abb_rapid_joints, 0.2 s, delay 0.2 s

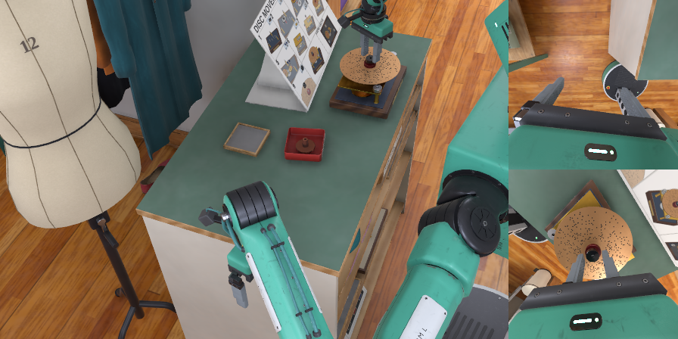R joints 110 59 -108 110 -80 87 156, 541 -320 130, -1 0 -100, 96 -29 -1, 34. L joints -51 84 79 125 104 -115 33, 348 488 224, 0 0 -100, 0 -100 0, 110. Torso joints 608. Base. Camera -75 965 1209, 44 -52 -73, -82 -57 -9
T_ROB_R: MoveAbsJ [110.1,59.2,-107.6,109.6,-80.2,86.7,155.6], vmax, fine, tool0;
T_ROB_R: g_MoveTo 34.3;
T_ROB_L: MoveAbsJ [-50.7,83.9,79.4,125.1,104.0,-115.3,32.5], vmax, fine, tool0;
T_ROB_L: g_MoveTo 110.0;
Set_torso [608.3];
Set_base [0.0,0.0,0.0];

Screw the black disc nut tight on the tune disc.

T_ROB_R: MoveAbsJ [116.2,59.5,-104.1,110.0,-74.5,94.0,156.5], vmax, fine, tool0;
T_ROB_L: MoveAbsJ [-50.8,83.8,79.3,125.2,104.0,-115.2,32.5], vmax, fine, tool0;
Set_base [0.0,0.1,0.0];
